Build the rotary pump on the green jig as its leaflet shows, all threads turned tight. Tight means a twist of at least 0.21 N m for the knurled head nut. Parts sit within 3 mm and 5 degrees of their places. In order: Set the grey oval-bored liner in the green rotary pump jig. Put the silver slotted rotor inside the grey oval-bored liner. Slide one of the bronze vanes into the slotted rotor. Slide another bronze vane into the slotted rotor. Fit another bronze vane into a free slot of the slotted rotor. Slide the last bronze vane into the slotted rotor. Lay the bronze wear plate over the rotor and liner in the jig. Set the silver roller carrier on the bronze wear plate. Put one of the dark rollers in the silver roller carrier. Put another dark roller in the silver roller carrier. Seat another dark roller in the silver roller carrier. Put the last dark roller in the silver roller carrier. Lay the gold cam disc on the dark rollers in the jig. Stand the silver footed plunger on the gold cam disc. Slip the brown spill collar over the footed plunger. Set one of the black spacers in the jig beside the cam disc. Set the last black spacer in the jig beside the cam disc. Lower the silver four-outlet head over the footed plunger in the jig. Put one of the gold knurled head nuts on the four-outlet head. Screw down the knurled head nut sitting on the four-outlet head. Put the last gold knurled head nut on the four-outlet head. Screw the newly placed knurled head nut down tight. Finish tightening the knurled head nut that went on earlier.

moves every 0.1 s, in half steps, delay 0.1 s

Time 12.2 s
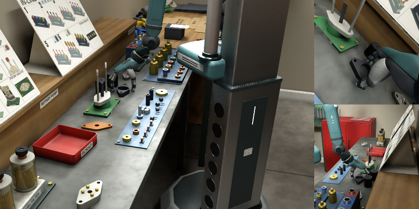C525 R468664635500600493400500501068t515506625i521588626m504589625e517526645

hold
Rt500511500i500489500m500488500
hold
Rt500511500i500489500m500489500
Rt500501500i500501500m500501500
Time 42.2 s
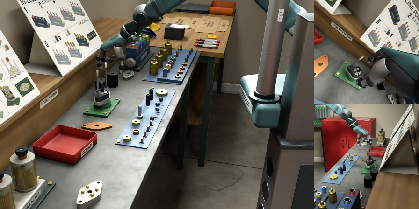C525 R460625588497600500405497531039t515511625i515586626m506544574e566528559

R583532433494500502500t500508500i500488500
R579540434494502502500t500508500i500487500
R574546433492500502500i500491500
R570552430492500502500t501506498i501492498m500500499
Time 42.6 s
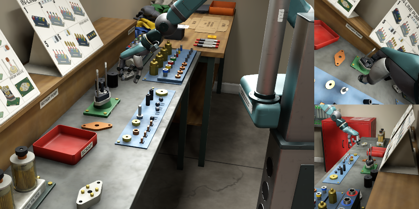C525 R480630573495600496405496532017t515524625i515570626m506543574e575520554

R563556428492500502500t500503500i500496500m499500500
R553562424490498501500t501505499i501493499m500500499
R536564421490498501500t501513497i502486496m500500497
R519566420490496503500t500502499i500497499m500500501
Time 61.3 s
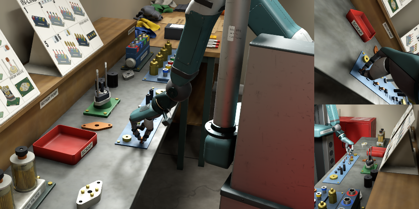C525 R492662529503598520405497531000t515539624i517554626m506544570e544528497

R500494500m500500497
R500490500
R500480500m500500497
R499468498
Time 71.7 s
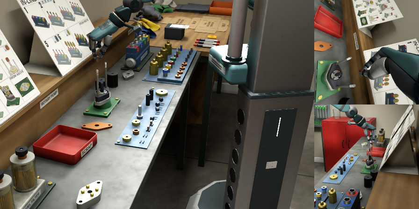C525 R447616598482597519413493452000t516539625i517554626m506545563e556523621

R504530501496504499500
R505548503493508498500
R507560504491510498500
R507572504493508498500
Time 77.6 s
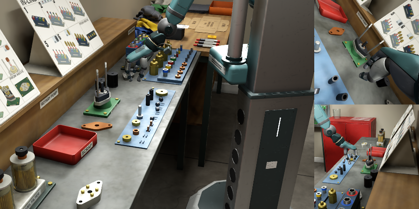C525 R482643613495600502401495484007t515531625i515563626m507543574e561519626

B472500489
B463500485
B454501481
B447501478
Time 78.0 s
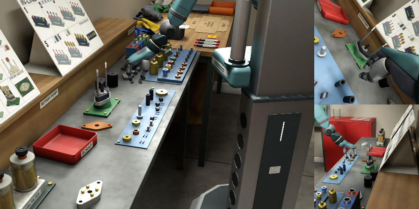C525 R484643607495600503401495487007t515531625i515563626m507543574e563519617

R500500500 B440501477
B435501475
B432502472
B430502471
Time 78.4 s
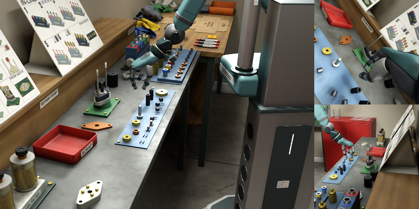C525 R488644591495600503400495493007t515531625i515563626m507543574e568519597

R501500502 B429502471
B429502472
B431502473
B435502475
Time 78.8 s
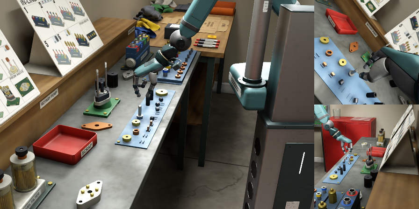C525 R492644573495600504400495502007t515531625i515563626m507543574e572519571

B440502476
B446501478
B452501482
R500498500 B460501485
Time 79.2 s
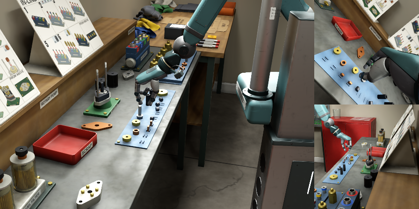C525 R493644557495600504401495509007t515531625i515563626m507543574e573519549

B469501488
R501500502 B479500492
B489500496
hold
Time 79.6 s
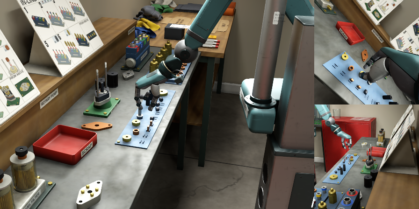C525 R494643547495600504401495513007t515531625i515563626m507543574e573519537

hold
hold
hold
hold
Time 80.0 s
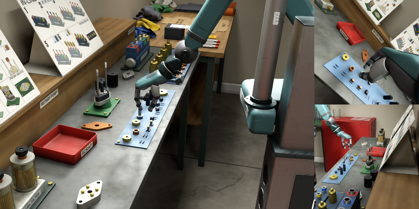C525 R494643547496600504401495513007t515531625i515563626m507543574e573519536

hold
R504516505496506501500
R509532508492512500500
R512548511488518501500
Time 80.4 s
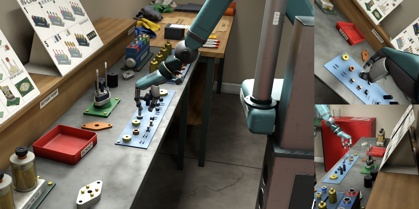C525 R494644547495600503401495515007t515531625i515563626m507543574e573519537

R512554513486522502500
R512548513488518501500
R509534510492514500500
R505518505
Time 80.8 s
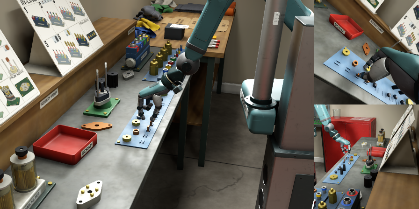C525 R496655550495600495404496529007t515531625i515563626m507543574e566525539

hold
R501500502
hold
hold
R500508500
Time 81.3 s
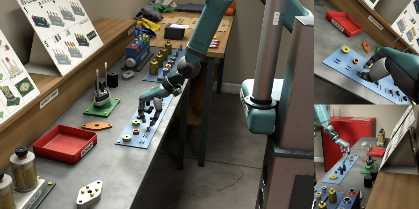C525 R497657550494600493405497531007t515531625i515563626m507543574e565526540

R500518500498502501500
R500520500
R500518500
R500512500
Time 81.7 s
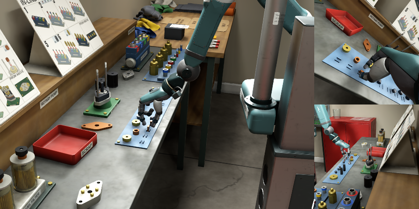C525 R497660550494600493405497532007t515531625i515563626m507543574e563528541

R500510500
hold
hold
hold
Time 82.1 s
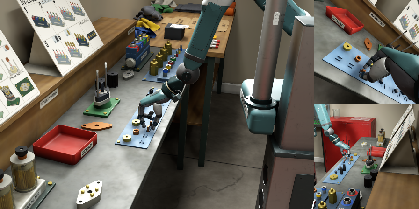C525 R497662550494600493405497532007t515531625i515563626m507543574e561530541

hold
Rt500507500i501493500
hold
Rt500506500i501492500
Rt500506500i501493499
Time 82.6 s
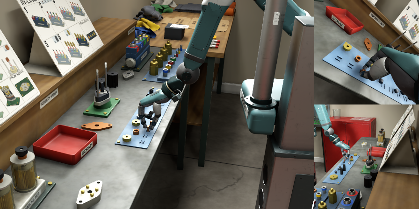C525 R497662550494600493405497532000t515536625i516557626m507543574e561529541

Rt500506500
Rt501504498i501494498
Rt501508497i501491497m500500498
Rt501511495i502487495m500500497
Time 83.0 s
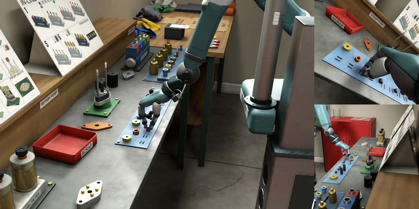C525 R497662550494600493405497532000t515538625i517555626m507543574e561529541

R500496500m500500497
R500492500t501512496m500500497
R502486499m500500497
R502476499m500500497
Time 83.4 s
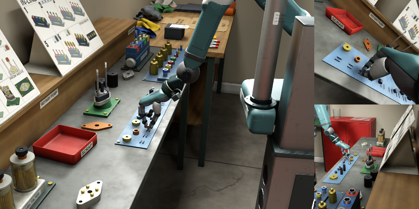C525 R497661550494600493405497532000t515538624i517554626m507544570e562529541

R501464498
R502446487500496500500m500500497
R506434471500494500500
R508428454500490500500m500500497
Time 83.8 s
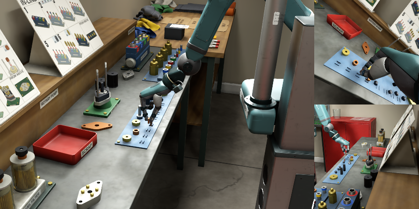C525 R497652548494600493405497531000t515538624i517554626m507544567e567524539

R509432443502486499500
R509442443502486499500m500501498
R509454450499488498500
R507466459499492498500
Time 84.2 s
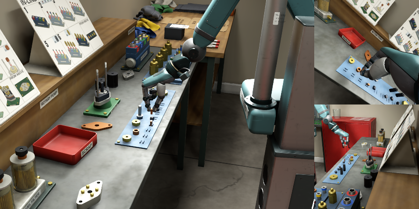C525 R499639538495600493403497522000t515538624i517554626m507544564e579515533

R504476470500494500500
R501488483500496500500
hold
hold
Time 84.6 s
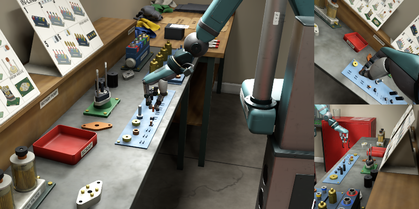C525 R500635533496600493402497518000t515538624i517554626m507545564e584512531

hold
hold
B504500503
B510500507
B519500512
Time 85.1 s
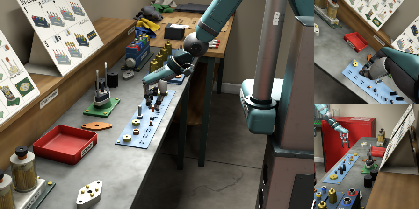C525 R500635533496600493402497518000t515538624i517554626m507545564e584512531

B526500516
B534501521
R500498500 B540501525
B547501527
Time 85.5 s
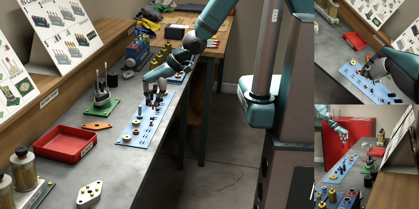C525 R500635538496600492401497513000t515538624i517554626m507545564e583512540

R500500500 B553501530
B558502536
R500500500 B562502539
B566503540
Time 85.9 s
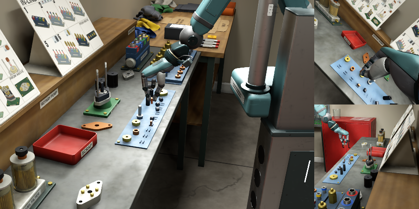C525 R498635550497600492400497503000t515538624i517554626m507545564e582512558

B570503541
B573503542
Rt502512496m500500499 B574503542
B574503544
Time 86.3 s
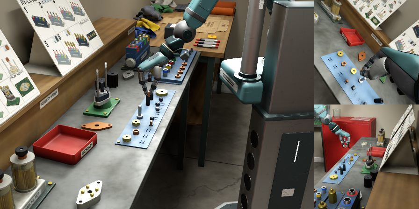C525 R496635562498600492400497492000t515538624i517554626m507545564e577512582

B574503544
B573503544
B571503543
B568503541
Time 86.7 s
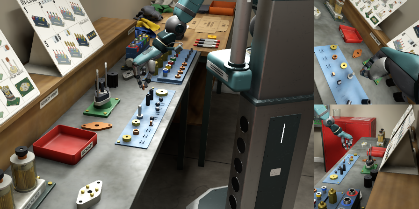C525 R490635579499600491403497478000t515538624i517554626m507545563e569512607

B565503538
B561502536
B556502532
B551502530
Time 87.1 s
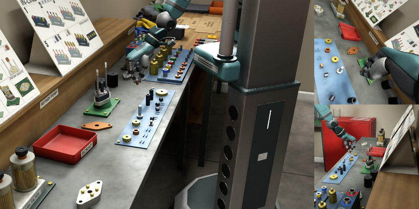C525 R484635590500600491406497467000t515538624i517554626m507545563e558512628

B545502527
B538501521
B531501517
R500500500 B524501513
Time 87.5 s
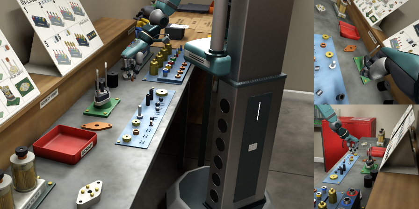C525 R479635598501600491408497460000t515538624i517554626m507545563e550512642

B516501510
B508501504
hold
hold
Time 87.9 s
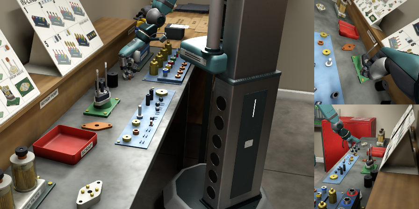C525 R477635601501600491409497458000t515538624i517554626m507545563e546512647

hold
hold
hold
hold
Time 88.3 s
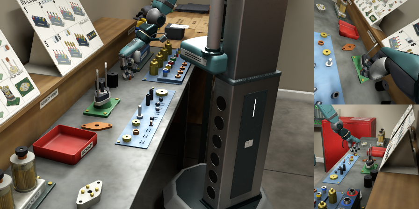C525 R477635601501600491409497458000t515538624i517554626m507545563e546512647

hold
R498500499
R484496496
R468494490500502500500
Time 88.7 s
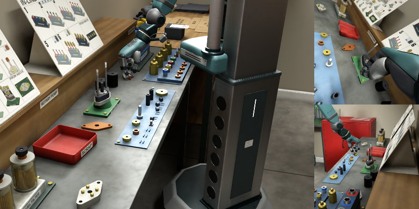C525 R477635600501600492409497458000t515538624i517554626m507545563e546512647

R448490484
R429490479500504500500
R418500475500504500500t503512496i501489497
R419514477500504500500
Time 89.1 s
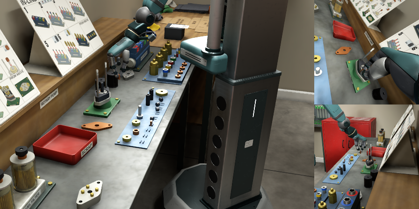C525 R465633596501600492409497460000t515538624i517554626m507545563e541515645

R437534483
R462548490
R484546496
R494536500
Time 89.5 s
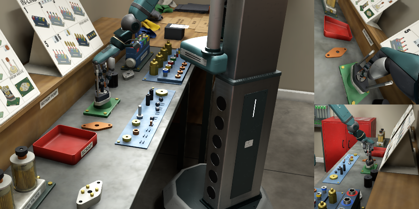C525 R453641592501600492408498461000t516538624i516554626m507545563e531523641

R498518501
hold
hold
hold
hold
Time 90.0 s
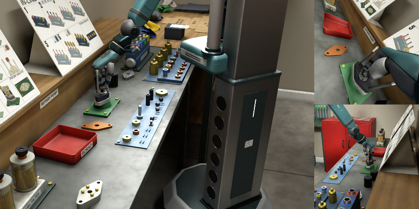C525 R453644592501600492408497461000t517538624i516554626m507545563e528526639

R501500502t500512496
hold
hold
hold
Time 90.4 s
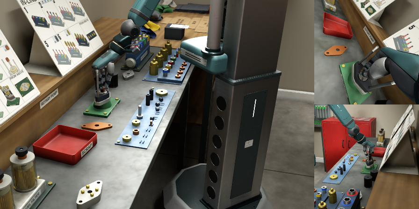C525 R453644593501600492408497461000t516538624i516554626m507545563e528526639

R501504502497500505500
R502508501496500507500
R502508501
R501506502
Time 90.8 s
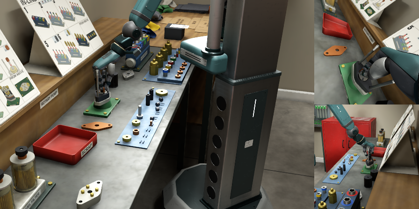C525 R453645593497599490408494461000t516538624i516554626m507545563e528526639

R500506500501500502500
R500506500
R502506499
R500504500500500500500
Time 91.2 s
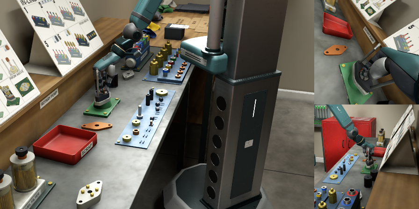C525 R453646593497599490408493461000t516538624i516554626m507545563e527527639

Rt500512496i502488496
hold
R501500502
hold
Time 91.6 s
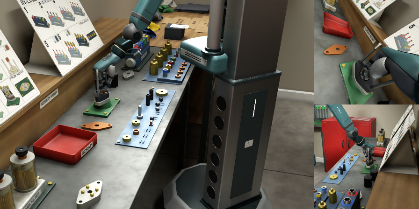C525 R453647593497599490408493461000t515538624i516554626m507545563e527527639

hold
hold
Rt500506498i501494498
Rt501500500i500499500
Rt500498500i500502500
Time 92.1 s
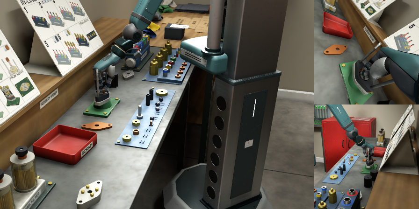C525 R453647593497599490408493461000t515538624i516554626m507545563e527527639

Rt500496500i500504500
Rt500495500i499508500m500500502
Rt500495500i499505499m500497504
Rt500499500i500502499m500499507
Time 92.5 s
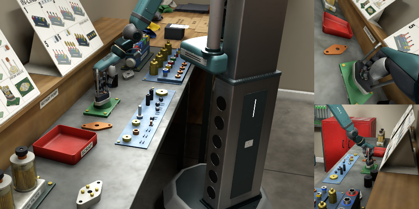C525 R453647593497599490408493461002t515534624i516559626m507545563e527527639

Rt500502500i500499500m500500504
R500490500i500499500m500500503
R500476500m500500502
R502454499t500497500i500502500
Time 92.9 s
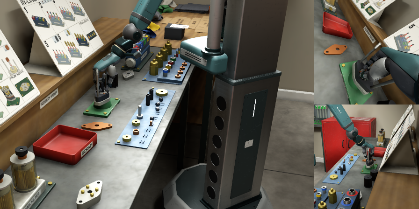C525 R453646593497599490408493461003t515534625i516560626m507543569e527527639

R502434501m500500502
R502418508496504499500m499500502
R502408514492510500500m499500502
R504408522487516499500m500500502
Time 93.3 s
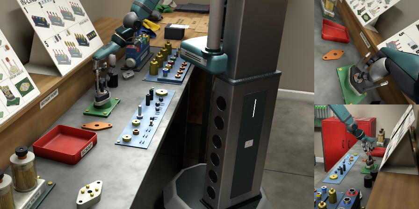C525 R453634593496599489408492462006t515531625i516562626m507543572e534520643

R504418530483522499500m500501502
R504436534479526500500
R504454536479526500500
R506464536479528498500
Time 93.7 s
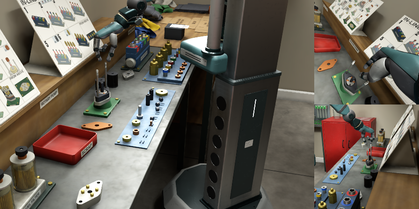C525 R454616598494597478403489477007t515531625i516562626m506544574e544513650

R506468536477526500500
R505472534479524500500
R504476530484520501500
R502484520487514499500
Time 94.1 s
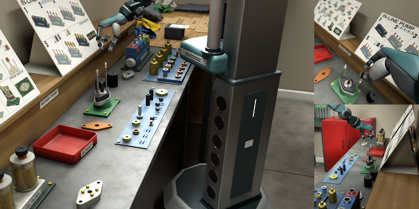C525 R454610604489593466401487496007t515531625i516562626m506544574e551509655

R501492510
hold
hold
B499500500
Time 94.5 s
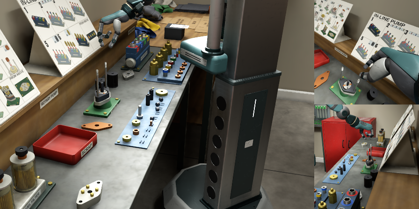C525 R455607608487591460401488505007t515531625i516562626m506544574e553508656

B493500503
R500500500 B481500508
B467499519
B454498532
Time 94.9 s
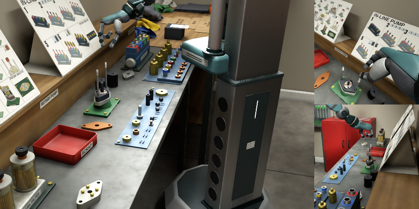C525 R456607605487591460401488506007t515531625i516562626m506544574e555508654

B445497537
B439496537
B436496537
R502500499 B437496533
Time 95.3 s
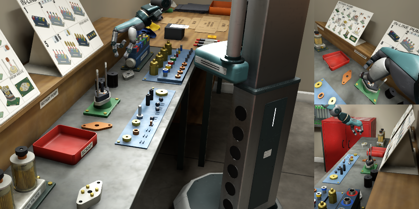C525 R474607574490591459401488498007t515531625i516562626m506544574e566508633

B441496530
B448496526
B459497519
R497500503 B471497511
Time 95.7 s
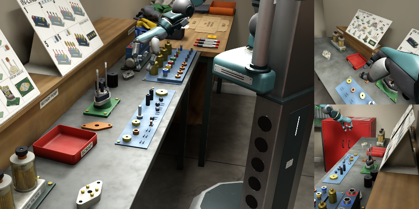C525 R494607545493591459401488490007t515531625i516562626m506544574e581508610

B486497504
hold
hold
hold
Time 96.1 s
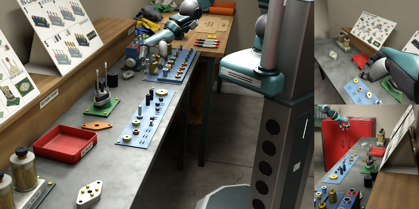C525 R498607539494591459401488488007t515531625i516562626m506544574e586508604

hold
hold
hold
R502516508496506499500 B500500500
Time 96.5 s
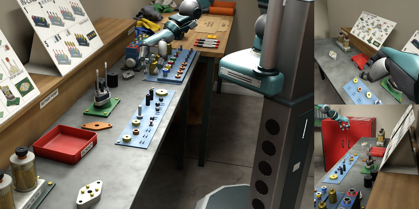C525 R497607539494591459401488488007t515531625i516562626m506544574e586508604

R502536516489512499500
R504560528483518499500
R504576536477524498500
R505584540474526497500
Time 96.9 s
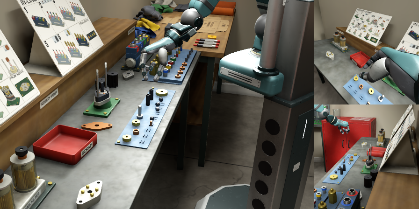C525 R498614542491588453401488497007t515531625i516562626m506544574e583509603

R505586540472526498500
R506586542472526498500
R506588542472526498500
R506588542472526498500
